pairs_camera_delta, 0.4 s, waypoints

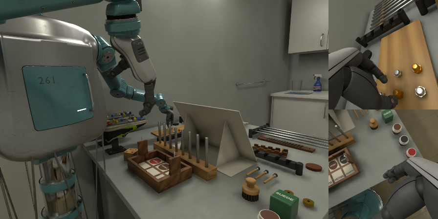R -86 -41 443, -46 56 69, 72 69 -8, 96, tips 15 -12 123, 21 106 124, 4 106 125. L 41 111 1340, 4 98 18, -45 18 -87, 17, tips 15 -24 124, 15 -69 126, 6 -43 74. Base. Camera 416, -4 -98 -18

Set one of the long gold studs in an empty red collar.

R: position x=+0 y=+0 z=+0 thumb thumb_x=+0 thumb_y=+0 thumb_z=+0 index index_x=+0 index_y=+0 index_z=+0 | L: position x=+0 y=+3 z=+1 rotation rx=+0.1 ry=+0.0 rz=-0.1 grip=-12 thumb thumb_x=+0 thumb_y=-10 thumb_z=-2 index index_x=+1 index_y=+11 index_z=-3 middle middle_x=+0 middle_y=+0 middle_z=-3 | base forward=+0 left=+0 turn_left=+0.0
